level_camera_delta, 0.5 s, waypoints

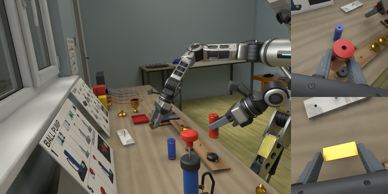R 12 396 1006, -49 87 -10, -21 -1 98, 69. L 212 294 688, -68 58 45, 55 0 83, 29. Base. Camera 463, -2 25 97, 100 8 0

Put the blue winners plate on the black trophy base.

R553466538516502433497 L500500500500500500490
